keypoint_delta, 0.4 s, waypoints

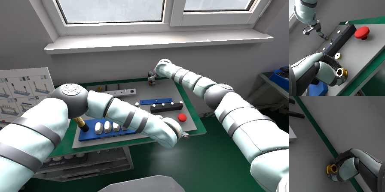R 59 517 570, 0 100 0, -38 0 92, 25, tips 13 20 105, 20 58 105, 6 58 105. L 79 517 241, 0 100 -1, 14 -1 -99, 23, tips 13 -21 105, 20 -55 106, 6 -58 105. Base. Head -9 41. Camera 551, 2 76 65, 100 -2 0

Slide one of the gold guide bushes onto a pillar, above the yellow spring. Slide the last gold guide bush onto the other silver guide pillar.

R501503500491500520507500480t500502499i500495500m500491500 L499503499499500519504500482t500499499i500502499m500508500 B500500500
